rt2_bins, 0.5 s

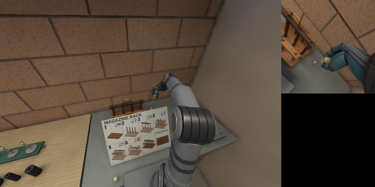R 516 -122 274, 0 0 -100, 99 12 0, 14, tips 13 25 104, 20 52 105, 6 53 105. Base. Camera 22 135 719, 76 -22 -61, -28 -96 0

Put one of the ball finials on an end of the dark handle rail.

0 167 182 103 128 127 113 254 128 128 128 128 128 128 128 128 128 128 128 128
